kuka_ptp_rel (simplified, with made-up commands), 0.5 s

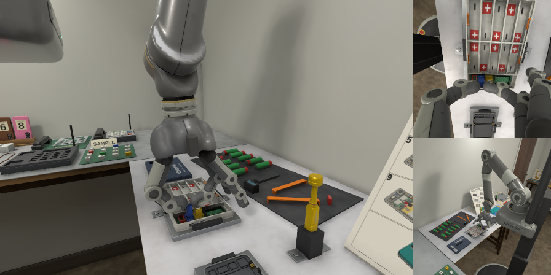R joints 9 53 -3 142 -4 -20 11, 336 -58 44, 4 0 -100, 99 -13 4, 5, tips 0 -16 158, 30 100 174, 0 12 160, -30 100 174. Torso joints 972. Camera 184 -407 270, 47 85 -24, 87 -49 -3

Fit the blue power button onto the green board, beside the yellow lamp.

PTP_REL {A1 -0.03, A2 1.25, A3 -0.03, A4 -0.57, A5 0.33, A6 -0.79, A7 0.12}
GRIP(0.0)
